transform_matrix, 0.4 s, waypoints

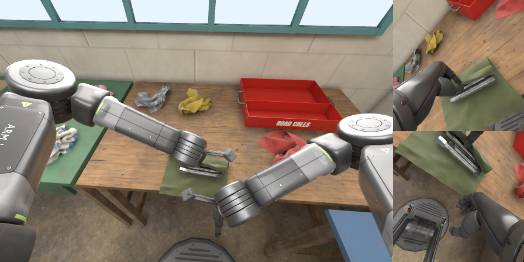R 219 -50 815, -43 6 -90, 89 -12 -43, 55, tips 15 12 124, 21 81 125, 4 82 125, -13 82 122, -28 84 109. L 398 17 859, -9 1 -100, -99 10 9, 0, tips 14 -42 125, 16 -55 126, 6 -45 62, -10 -43 56, -22 -42 51. Base. Head 4 46. Camera 93 5 1378, 66 5 -75, 7 -100 0
right matrix: 0.137 0.894 -0.427 0.219 0.991 -0.122 0.062 -0.050 0.003 -0.431 -0.902 0.815; gripper: 0.055; thumb: 0.015 0.012 0.124; index: 0.021 0.081 0.125; middle: 0.004 0.082 0.125; ring: -0.013 0.082 0.122; little: -0.028 0.084 0.109
left matrix: -0.101 -0.991 -0.090 0.398 -0.995 0.101 0.010 0.017 -0.001 0.090 -0.996 0.859; gripper: 0.000; thumb: 0.014 -0.042 0.125; index: 0.016 -0.055 0.126; middle: 0.006 -0.045 0.062; ring: -0.010 -0.043 0.056; little: -0.022 -0.042 0.051
base: 0.000 0.000 0.000
head: 0.070 0.804

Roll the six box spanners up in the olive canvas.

right matrix: 0.137 0.939 -0.315 0.233 0.991 -0.129 0.046 -0.026 0.003 -0.318 -0.948 0.835; index: 0.021 0.082 0.125
left matrix: -0.101 -0.983 -0.152 0.419 -0.995 0.100 0.016 0.015 -0.001 0.153 -0.988 0.870; thumb: 0.021 -0.084 0.100; index: 0.025 -0.016 0.101; middle: 0.006 -0.045 0.063; little: -0.021 -0.041 0.051
head: 0.072 0.804
